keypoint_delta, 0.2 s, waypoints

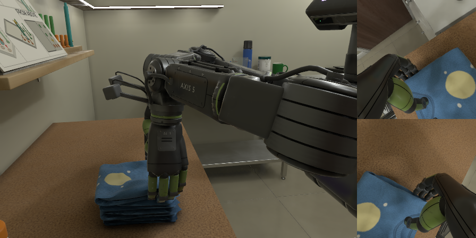R -75 295 634, -2 85 -52, -12 52 85, 52, tips 15 13 125, 21 80 126, 4 80 125, -12 81 122, -28 83 109. L -59 292 524, -19 85 49, -12 -52 85, 50, tips 15 -14 124, 21 -79 125, 4 -79 125, -13 -80 121, -28 -82 109. Base. Camera 1187, -1 29 96, 100 2 0

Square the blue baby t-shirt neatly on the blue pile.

R500500503500499498498502506t500499500m500500500r500500500l500500500 L501500497499499503500502494t500500500i500499500m500501500r500499500l500500500
